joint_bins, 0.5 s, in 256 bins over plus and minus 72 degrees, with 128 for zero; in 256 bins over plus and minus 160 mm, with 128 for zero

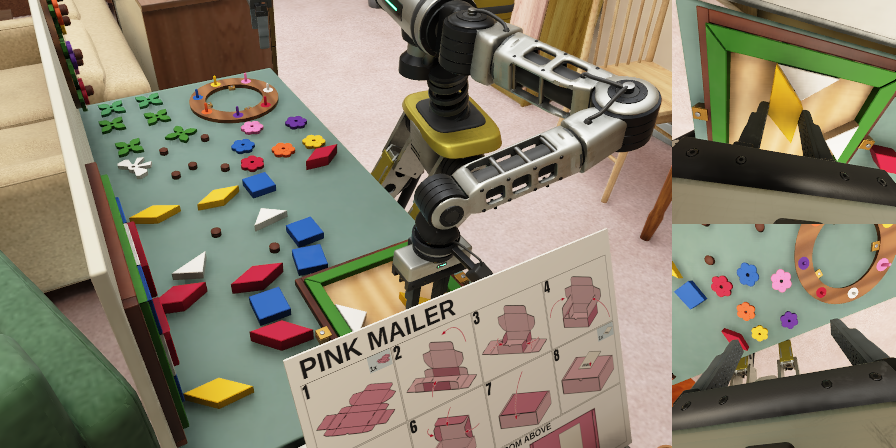R joints 101 51 -81 120 -75 102 -109, 360 -180 251, 0 0 -100, 0 -100 0, 110. L joints 89 114 -107 112 -96 74 -80, 221 526 60, 0 0 -100, 98 20 0, 38. Torso joints 401. Base. Camera 516 1053 731, -20 -73 -65, -96 26 0

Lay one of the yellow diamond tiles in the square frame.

128 128 128 128 128 128 128 255 127 127 126 129 127 125 131 0 128 128 128 128
